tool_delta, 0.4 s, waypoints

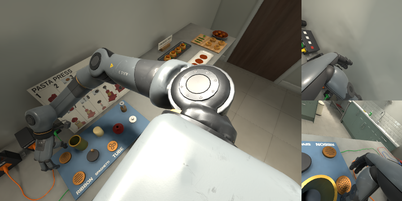R -422 618 115, -1 100 0, -14 0 -99, 68, tips 17 4 124, 27 89 125, 6 88 125, -13 40 67. L -509 184 -68, 7 -4 100, 93 -36 -8, 96, tips 17 13 122, 29 -106 124, 6 -107 125, -18 -107 121. Base. Head -56 55. Camera 679, 0 82 57, 100 0 0

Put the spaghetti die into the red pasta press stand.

R499500536498500500501t500500500i500500500m500500500r500500499 L500500500 B500500500 E501500
